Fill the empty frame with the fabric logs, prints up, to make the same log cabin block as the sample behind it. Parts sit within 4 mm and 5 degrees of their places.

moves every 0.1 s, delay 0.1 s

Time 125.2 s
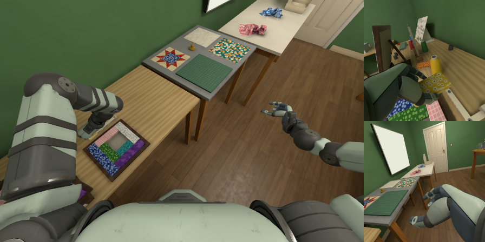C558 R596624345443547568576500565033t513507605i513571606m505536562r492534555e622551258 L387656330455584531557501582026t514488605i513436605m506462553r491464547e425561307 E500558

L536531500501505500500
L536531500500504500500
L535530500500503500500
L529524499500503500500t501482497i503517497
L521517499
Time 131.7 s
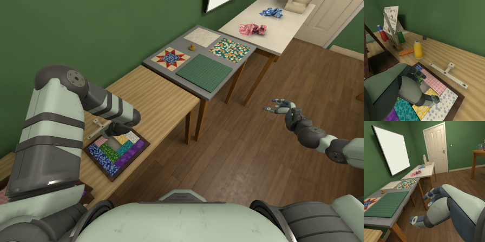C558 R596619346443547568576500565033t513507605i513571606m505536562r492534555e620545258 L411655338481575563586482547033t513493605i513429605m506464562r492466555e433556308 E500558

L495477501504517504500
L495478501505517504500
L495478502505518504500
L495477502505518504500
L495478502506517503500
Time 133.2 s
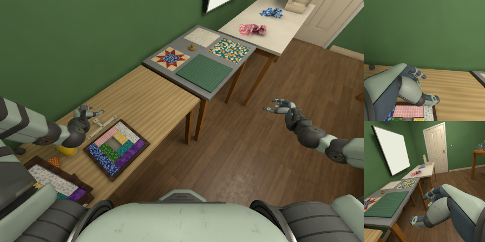C558 R596619346443547568576500565033t513507605i513571606m505536562r492534555e620545259 L406624342531556576594495466033t513493605i513429605m506464562r492466555e407529282 E500558

L495471504507518499500
L495471504506517499500
L496475503505513499500
L498484502503508499500
L500493501
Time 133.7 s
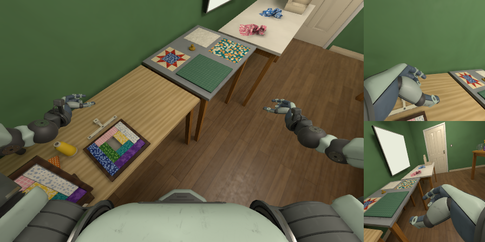C558 R596619346443547568576499565033t513507605i513571606m505536562r492534555e621545259 L405610344553548569580499439033t513492605i513429605m506464562r492466555e401527272 E500558

hold
hold
hold
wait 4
B500501501
B501502505
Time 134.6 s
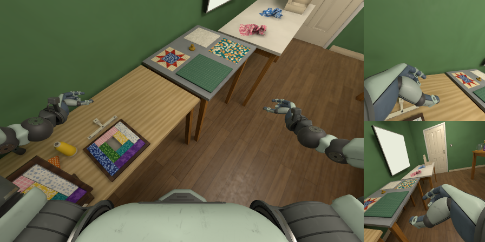C558 R596619346443547568576500565033t513507605i513571606m505536562r492534555e621545259 L404607345557547568577500436033t513492605i513429605m506464562r492466555e400526271 E500558

B502504510
L499500499 B502507516
B503509522
B504511528
B504514532
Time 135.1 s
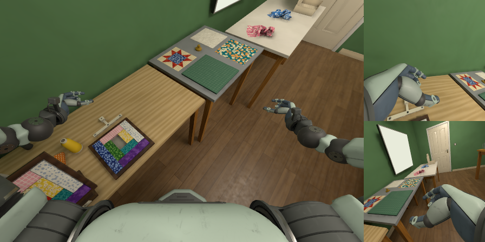C558 R596619346443547568576500565033t513507605i513571606m505536562r492534555e619545260 L404606345557547568577500436033t513492605i513429605m506464562r492466555e399526270 E500558

B505516537
B506518542
B506520547
B506522551
B507523556
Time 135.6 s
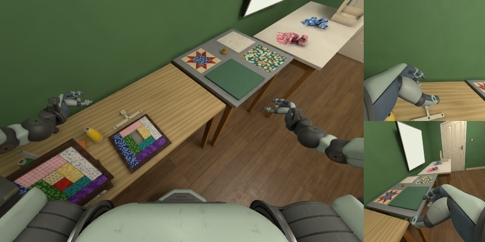C558 R596619346443547568576500565033t513507605i513571606m505536562r492534555e620545259 L404607345557547568577500436033t513492605i513429605m506464562r492466555e400526271 E500558

B507525560
B508527564
B508529568
B508530571
B508531573
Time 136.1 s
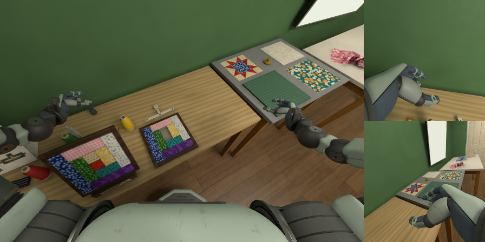C558 R596619346443547568576500565033t513507605i513571606m505536562r492534555e620545259 L404606345557547568577500436033t513492605i513429605m506464562r492466555e400526271 E500558

B509532576
B510533579
B509534581
B509535583
B509535583
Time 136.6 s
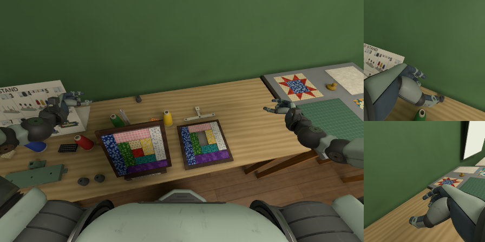C558 R596619346443547568576500565033t513507605i513571606m505536562r492534555e620545258 L404607345557547568577500436033t513492605i513429605m506464562r492466555e400526271 E500558

B510535583
B510536584
B510536585
B509535584
B509536585
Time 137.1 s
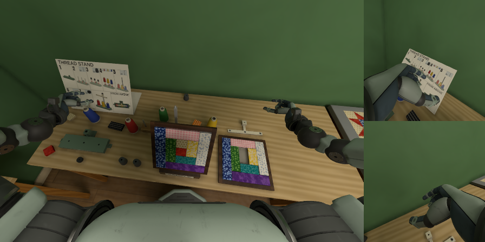C558 R596619346443547568576500565033t513507605i513571606m505536562r492534555e620545258 L405607345557547568577500436033t513492605i513429605m506464562r492466555e400526270 E500558

B510535583
B510534581
B509534580
B509533578
B509532576
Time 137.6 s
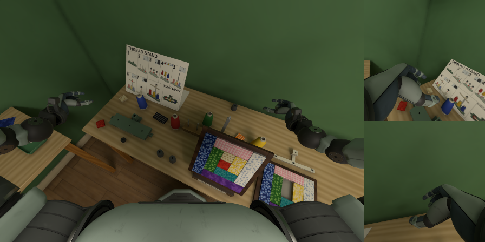C558 R596619345443547568576500565033t513507605i513571606m505536562r492534555e621545258 L405607345557547568577500436033t513492605i513429605m506464562r492466555e400526270 E500558

B508531573
B508530570
L500499498 B508528566
B508527563
B507525559
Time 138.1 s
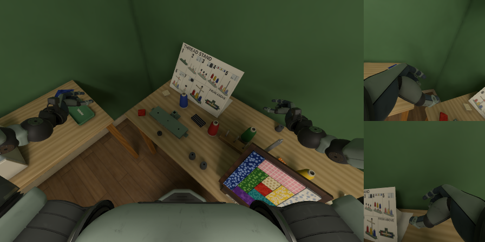C558 R597619346443547568576499565033t513507605i513571606m505536562r492534555e621545258 L405607345557547568577500436033t513492605i513429605m506464562r492466555e401526271 E500558

B507522555
B507521551
B506519546
B505518541
B505515536
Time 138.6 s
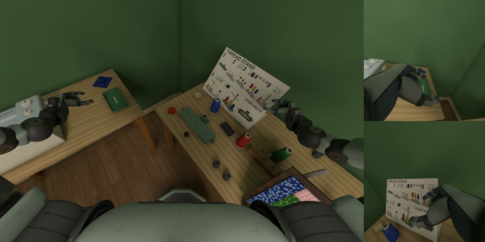C558 R596619346443547568576500565033t513507605i513571606m505536562r492534555e621545258 L405607345557547568577500436033t513492605i513429605m506464562r492466555e401526271 E500558

B504513531
B503511526
B503509520
B502506515
B501503510
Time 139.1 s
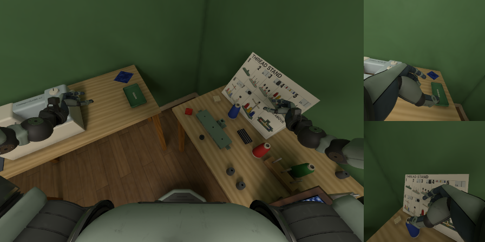C558 R597619346443547568576499565033t513507605i513571606m505536562r492534555e621545259 L405607345557547568577500436033t513492605i513429605m506464562r492466555e401526271 E500558

hold
hold
hold
hold
hold
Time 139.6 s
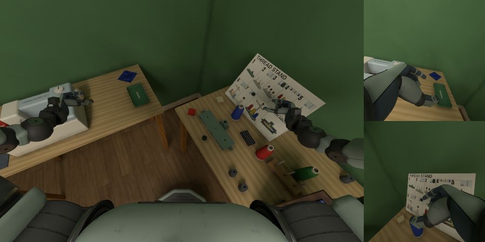C558 R596619346443547568576500565033t513507605i513571606m505536562r492534555e620545259 L405607345557547568577500436033t513492605i513429605m506464562r492466555e400526271 E500558

hold
R491505503499499499500
R482512508498497498500
R472519514497494497500
R466524518496492496500t500498500i500503500
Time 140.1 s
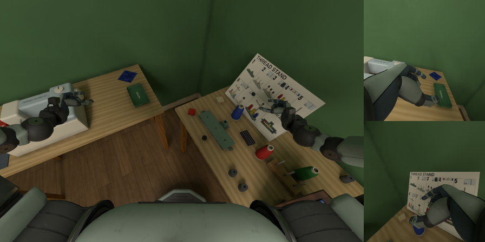C558 R593622348442549566575499566033t513507605i513571606m505536562r492534555e621548261 L405607345557547568577500436033t513492605i513429605m506464562r492466555e400526271 E500558

R462527519495491496500t500496500i500505500
R460526519496490496500t500496500
R460527519498490497500
R461527519499489499500
R461527519500488500500
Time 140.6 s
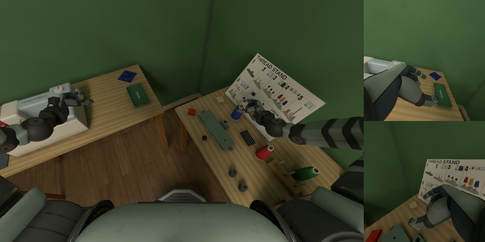C558 R572637358436557552563499578039t513504605i513576606m505536562r492534555e613556281 L405607345557547568577500436033t513492605i513429605m506464562r492466555e401526271 E500558

R462527518500489500500
R462528518500489500500
R462527519500489499500
R463525519498489495500
R464523518496490491500
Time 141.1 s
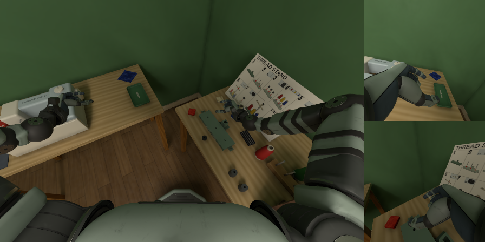C558 R550652369427558536544499590040t513504605i513576606m505536562r492534555e597569299 L405607345557547568577500436033t513492605i513429605m506464562r492466555e400526271 E500558

R467521516495492487500
R470518514494493485500
R469518514494493484500
R469520515496494484500
R473518513497495489500
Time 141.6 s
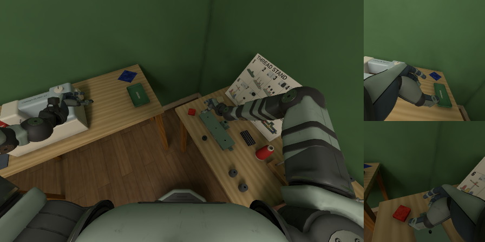C558 R532665378438576518529500596040t513504605i513576606m505536562r492534555e576572309 L405607344557547568577500436033t513492605i513429605m506464562r492466555e401526271 E500558

R479513510498496494500
R489507505500498497500
hold
hold
hold
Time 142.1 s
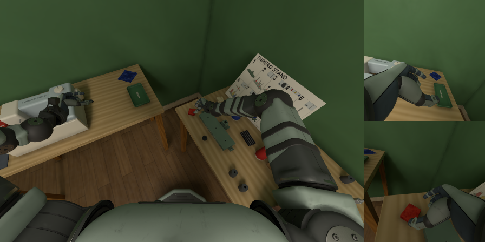C558 R523671382447584513523499597040t513504605i513576606m505536562r492534555e565578311 L405607344557547568577500436033t513492605i513429605m506464562r492466555e401526270 E500558

hold
hold
hold
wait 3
R502499499
hold
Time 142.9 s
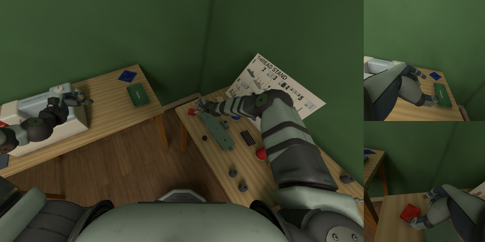C558 R523671382447584513523499597040t513504605i513576606m505536562r492534555e565578311 L405607344557547568577500436033t513492605i513429605m506464562r492466555e401526270 E500558

hold
hold
R496511500
R491523501
R490526500
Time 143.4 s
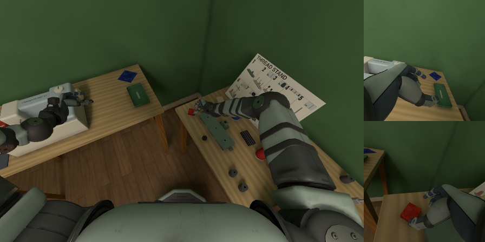C558 R522675383447584513523499597040t513504605i513576606m505536562r492534555e564580311 L405607345557547568577500436033t513492605i513429605m506464562r492466555e401526271 E500558

R492521501t500501500i500499500
R496514500500501500500t500505500i500496500
R498509499t500508500i500492500
R499504499500500500500t500511500i500490500
Rt500499500i500500499
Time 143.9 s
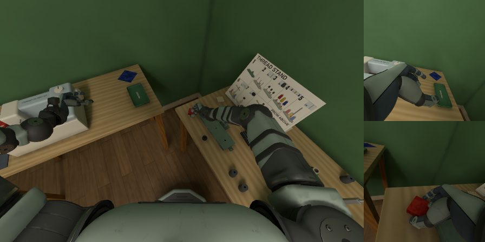C558 R519684383447584513524500597031t513509605i513570606m505536562r492534555e558592309 L405607344557547568577500436033t513492605i513429605m506464562r492466555e401526270 E500558

Rt500506499i500494499m500500499r500500499
Rt501514498i501486498m500500497r500500497
Rt501523495i502478496
Rm500500497
Rt501522495i502478495m500500497r500500498
Rt502522495r500500498
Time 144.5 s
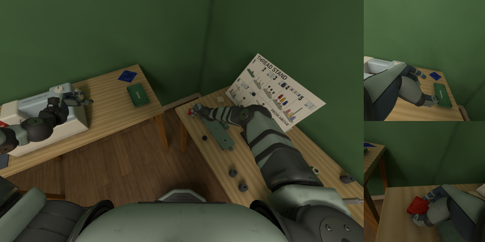C558 R519684383447584513523500597024t513514604i513565605m505536559r492534553e558592309 L405607344557547568577500436033t513492605i513429605m506464562r492466555e401526270 E500558

R501498498m500500497r500500498
R501494498r500500498
R501489499
R501484499t501521496i503480496m500500498r500500498
R501479499
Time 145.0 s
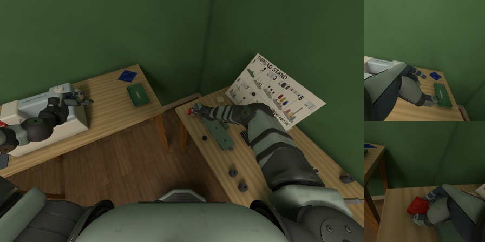C558 R519682383447584513524500597024t513514604i512565605m505536556r492534550e559589310 L405607344557547568577500436033t513492605i513429605m506464562r492466555e401526270 E500558

R501469499
R501459499t501519496i503481496m500501498r500501499
R501453499t501518496
R501450499t501517497i502482497
R501448499r500501499
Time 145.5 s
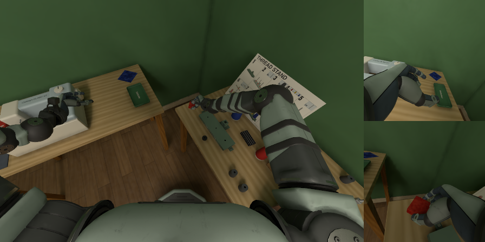C558 R519664383447584513524499597024t512514605i513565605m505537553r492535548e563572311 L405607344557547568577500436033t513492605i513429605m506464562r492466555e401526270 E500558

R501448499t501518496i502481496
R501449499
R501449498
R501448499
R501451499t501520496i501481496
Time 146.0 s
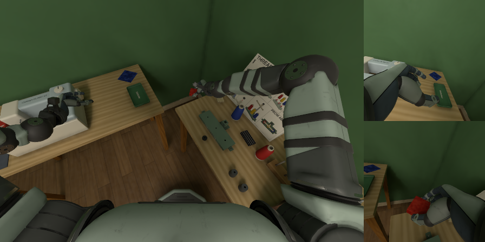C558 R519638383447584514524499597025t512514605i513565605m505538553r492536547e567549307 L405607344557547568577500436033t513492605i513429605m506464562r492466555e401526270 E500558

R501460499
R501471499t502520496
R501485499
R501495499
hold
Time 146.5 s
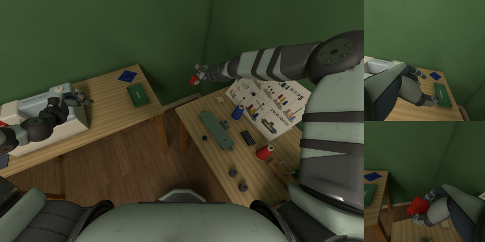C558 R519617383447584513524500597025t512514605i512565605m505538553r492536547e568537302 L405607345557547568577500436033t513492605i513429605m506464562r492466555e401526271 E500558

Rt501519496
hold
B500500496
B500499489
B500498481
B500497473
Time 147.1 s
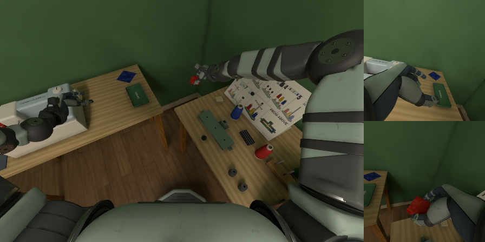C558 R519617383447584513524500597025t512514605i512565605m505538553r492536547e569537302 L405607345557547568577500436033t513492605i513429605m506464562r492466555e401526271 E500558

B500497465
B499496459
B499496452
B499495446
B500495440
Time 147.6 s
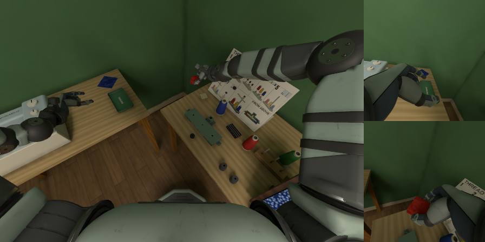C558 R519617383447584513524500597025t512514605i512565605m505538553r492536547e569537302 L405607344557547568577500436033t513492605i513429605m506464562r492466555e401526270 E500558

B499494434
B499494430
B499493426
B499493424
B499493422
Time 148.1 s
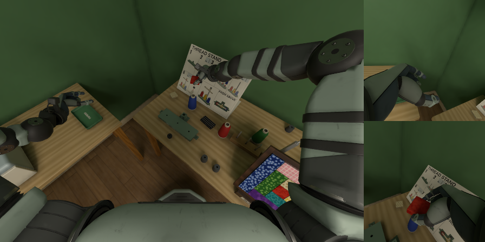C558 R519617383447584513524500597025t512514605i512565605m505538553r492536547e571537299 L405607344557547568577500436033t513492605i513429605m506464562r492466555e403526273 E500558

B499493419
B499493418
B499493417
B499493418
B499493420
